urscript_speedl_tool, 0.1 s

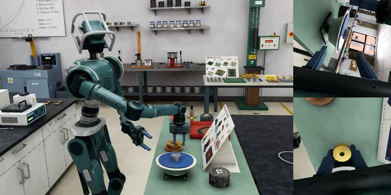R 167 692 1599, 0 100 1, 100 0 -6, 39. L -6 679 1586, 65 20 -74, 13 -98 -15, 70. Base. Camera 1564, -1 25 97, 100 3 0

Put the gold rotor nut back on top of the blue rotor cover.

speedl(in_tool([-0.082, -0.022, -0.127, 0.03, 0.02, -0.77]), a=5) # right
rq_move(187) # right
speedl(in_tool([0.000, 0.000, 0.000, 0.00, 0.00, 0.00]), a=5) # left
rq_move(94) # left
set_base([0.000, 0.000, 0.00])
